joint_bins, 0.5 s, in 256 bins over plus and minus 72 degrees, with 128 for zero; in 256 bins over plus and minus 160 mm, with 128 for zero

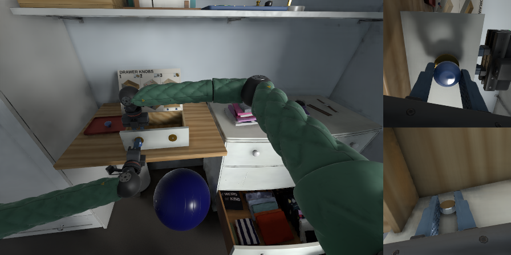R joints 92 21 -95 94 -89 85 82, 778 67 68, 0 0 -100, -14 -99 0, 22. L joints 59 45 -87 130 -31 -76 -10, 717 77 66, 99 -15 1, -3 -19 98, 37. Torso joints 606. Base. Camera 149 -21 534, 78 -22 -58, -27 -96 0

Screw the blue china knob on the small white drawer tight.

128 128 128 128 128 128 128 0 153 126 100 128 133 119 40 3 128 128 128 128
